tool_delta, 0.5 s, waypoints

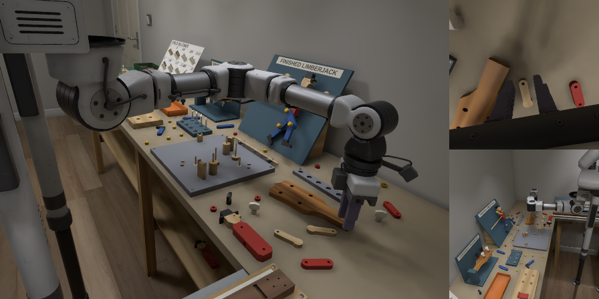R 283 387 504, 1 100 0, -12 0 -99, 29. Base. Camera 440, 2 43 90, 100 -5 0

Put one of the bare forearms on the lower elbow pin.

R471494511500500504500 B500500500
